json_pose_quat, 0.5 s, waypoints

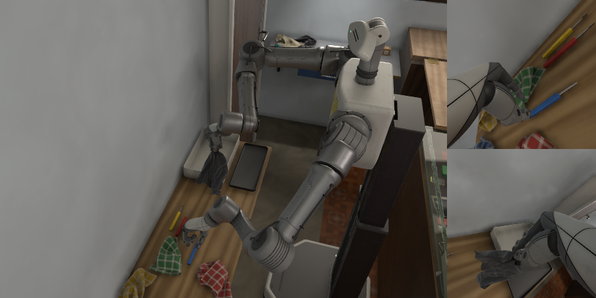R 556 52 298, 0 0 -100, 65 -76 0, 0, tips 18 44 134, 26 54 136, 4 48 133, -11 50 131. L 543 371 73, 2 28 -96, -100 -7 -4, 11, tips 15 -31 134, 16 -70 135, 7 -47 80, -11 -44 71. Base. Camera 178 1222 1371, 21 -72 -66, -96 -29 1
{"right": {"position": [0.556, 0.052, 0.298], "rotation": [0.000, 0.939, 0.344, -0.001], "gripper": 0.000, "thumb": [0.018, 0.044, 0.134], "index": [0.026, 0.054, 0.136], "middle": [0.004, 0.048, 0.133], "ring": [-0.011, 0.050, 0.131]}, "left": {"position": [0.543, 0.371, 0.073], "rotation": [0.111, -0.724, 0.674, 0.091], "gripper": 0.011, "thumb": [0.015, -0.031, 0.134], "index": [0.016, -0.070, 0.135], "middle": [0.007, -0.047, 0.080], "ring": [-0.011, -0.044, 0.071]}, "base": [0.000, 0.000, 0.000]}

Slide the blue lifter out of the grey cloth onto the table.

{"right": {"thumb": [0.021, 0.076, 0.118], "index": [0.020, 0.034, 0.126], "middle": [0.005, 0.041, 0.129], "ring": [-0.011, 0.051, 0.132]}, "left": {"position": [0.532, 0.319, 0.103], "rotation": [-0.059, -0.705, 0.704, -0.061], "thumb": [0.016, -0.031, 0.134], "ring": [-0.011, -0.043, 0.071]}}
